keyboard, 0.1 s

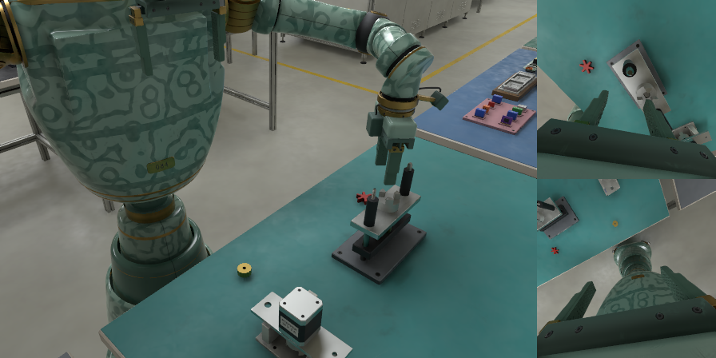R -131 217 664, 0 100 0, -84 0 -54, 110. L 226 443 706, 0 100 -1, 2 -1 -100, 60. Base. Camera 608, 0 55 83, 100 0 0

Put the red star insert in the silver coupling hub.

L> a2 f3 w21 e1 z2
